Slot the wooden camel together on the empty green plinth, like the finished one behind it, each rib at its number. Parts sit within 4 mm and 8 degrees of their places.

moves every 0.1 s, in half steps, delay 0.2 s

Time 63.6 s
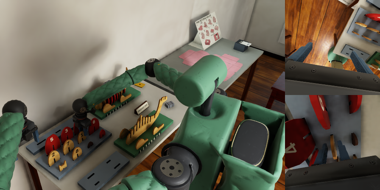C536 R417803562500600500581500442026e525714621 L380727459500600500547500588110e409688337

hold
hold
R502494500
R502480500
R504462501
R506446501
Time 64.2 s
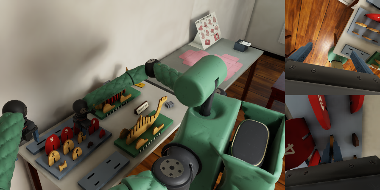C536 R417802562500600500581500442007e525714621 L380727459500600500547500588110e409688337

R514438499500496500500
R547438498500478500500e522470516
R581442496500458500500e547464528
R602454498500440500500
R608466496500428498500
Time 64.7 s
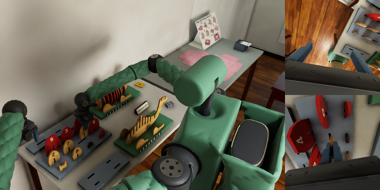C536 R426788562499600500589501455007e533705626 L380727459500600500548500588110e409688337

R608470496500424498500
R603472495500424498500
R605472495500424498500
R605474495500424498500e570482519
R605474495500424498500e572476519
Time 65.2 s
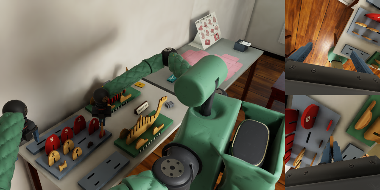C536 R453780560499600500598501520007e554700634 L380727459500600500547500588110e409688337

R603472495500426498500
R607474494500434498500
R602474496500446500500
R581484496500466500500
R553496498500486498500
